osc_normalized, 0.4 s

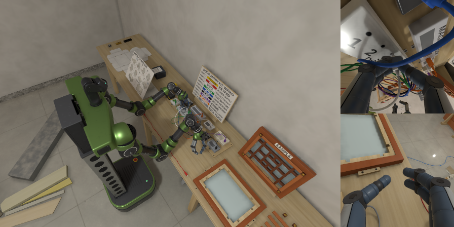R 505 -399 163, -42 -64 -64, -91 29 30, 22, tips 0 -20 145, 12 18 146, -12 19 146. L 714 33 78, -1 -64 -77, 82 -44 36, 0, tips 0 9 144, 12 1 143, -12 -13 148. Base. Camera 20 -798 1360, 33 52 -79, 85 -53 0

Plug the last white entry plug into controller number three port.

[-0.002, 0.001, 0.002, 0.000, 0.000, 0.000, 0.66, 0.000, 0.000, 0.000, 0.000, 0.000, 0.000, 0.000, 0.000, 0.000, -0.008, -0.004, -0.065, 0.000, 0.000, 0.000, 1.00, 0.000, -0.031, -0.015, 0.000, 0.024, -0.018, 0.000, 0.022, -0.017, 0.000, 0.000, 0.000]
